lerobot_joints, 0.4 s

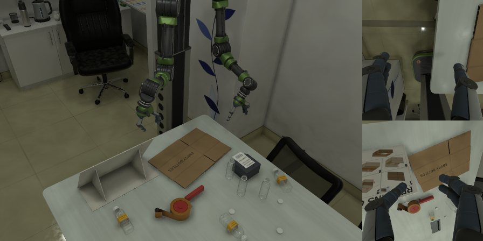R joints 54 10 102 -18 -94 -137, 340 -585 1065, 6 25 -97, 18 95 25, 65, tips 0 -41 145, 12 41 147, -12 41 147. L joints -14 5 74 41 -80 86, 459 52 873, 0 0 -100, -18 -98 0, 126, tips 0 75 146, 12 -74 147, -12 -74 147. Torso joints 822. Base. Camera 1372 -1378 2131, -56 55 -62, 69 72 2
{"right_j1.pos": 53.6, "right_j2.pos": 10.5, "right_j3.pos": 102.2, "right_j4.pos": -18.0, "right_j5.pos": -94.1, "right_j6.pos": -137.0, "right_grip.pos": 52, "right_thumb_x.pos": 0.0, "right_thumb_y.pos": -41.5, "right_thumb_z.pos": 145.2, "right_index_x.pos": 11.5, "right_index_y.pos": 40.8, "right_index_z.pos": 146.6, "right_middle_x.pos": -11.5, "right_middle_y.pos": 40.8, "right_middle_z.pos": 146.6, "left_j1.pos": -14.0, "left_j2.pos": 5.3, "left_j3.pos": 74.4, "left_j4.pos": 40.8, "left_j5.pos": -79.7, "left_j6.pos": 85.6, "left_grip.pos": 100, "left_thumb_x.pos": 0.0, "left_thumb_y.pos": 75.2, "left_thumb_z.pos": 146.0, "left_index_x.pos": 11.5, "left_index_y.pos": -74.1, "left_index_z.pos": 146.8, "left_middle_x.pos": -11.5, "left_middle_y.pos": -73.7, "left_middle_z.pos": 146.9, "t1.pos": 822.4, "forward.pos": 0.0, "left.pos": 0.0, "turn_left.pos": 0.0}

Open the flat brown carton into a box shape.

{"right_j1.pos": 53.4, "right_j2.pos": 10.4, "right_j3.pos": 102.3, "right_j4.pos": -18.0, "right_j5.pos": -94.1, "right_j6.pos": -136.8, "right_grip.pos": 52, "right_thumb_x.pos": 0.0, "right_thumb_y.pos": -41.7, "right_thumb_z.pos": 145.2, "right_index_x.pos": 11.5, "right_index_y.pos": 41.3, "right_index_z.pos": 146.6, "right_middle_x.pos": -11.5, "right_middle_y.pos": 41.3, "right_middle_z.pos": 146.6, "left_j1.pos": -13.9, "left_j2.pos": 5.4, "left_j3.pos": 74.2, "left_j4.pos": 40.8, "left_j5.pos": -79.7, "left_j6.pos": 85.5, "left_grip.pos": 100, "left_thumb_x.pos": 0.0, "left_thumb_y.pos": 75.1, "left_thumb_z.pos": 146.1, "left_index_x.pos": 11.5, "left_index_y.pos": -73.6, "left_index_z.pos": 147.0, "left_middle_x.pos": -11.5, "left_middle_y.pos": -73.7, "left_middle_z.pos": 147.0, "t1.pos": 822.4, "forward.pos": -27.5, "left.pos": -48.5, "turn_left.pos": 9.9}
